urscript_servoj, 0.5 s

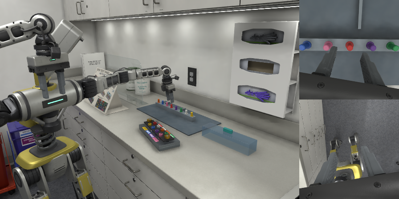R joints 151 27 -114 84 141 -105 52, 369 -135 406, 0 0 -100, 0 -100 0, 47. L joints 94 103 -89 54 85 -85 12, 190 774 98, 7 13 -99, 88 -48 0, 46. Torso joints 448. Base. Camera 1080 -510 610, -61 73 -31, 77 63 -4
servoj([2.6372, 0.4766, -1.9893, 1.4639, 2.4664, -1.8267, 0.9010]) # right
rq_move(147) # right
servoj([1.6407, 1.8014, -1.5566, 0.9480, 1.4767, -1.4799, 0.2137]) # left
rq_move(148) # left
set_torso([0.448])
set_base([0.000, 0.000, 0.0000])

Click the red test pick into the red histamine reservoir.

servoj([1.6234, 1.7685, -1.6804, 0.8909, 1.5689, -1.3702, 0.1947]) # left
rq_move(194) # left
set_base([0.000, 0.000, 0.0002])
